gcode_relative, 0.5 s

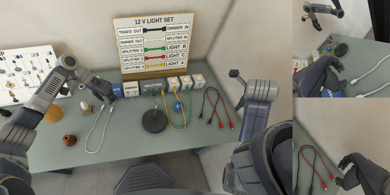R 329 -473 174, 1 1 -100, 29 -96 0, 28, tips 14 25 124, 24 68 125, 6 69 125, -10 40 66, -22 39 60. L 479 139 126, 0 0 -100, 35 94 0, 28, tips 15 -25 125, 24 -68 126, 6 -69 125, -10 -40 66, -21 -39 60. Base. Camera 103 -11 688, 54 -8 -84, -14 -99 0

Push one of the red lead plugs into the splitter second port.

T1 G91 G1 X-25.6 Y-26.6 Z-92.1 A0.0 B0.1 C-23.6 S28.1
T2 G91 G1 X0.0 Y0.0 Z0.0 A0.0 B0.0 C0.0 S28.5
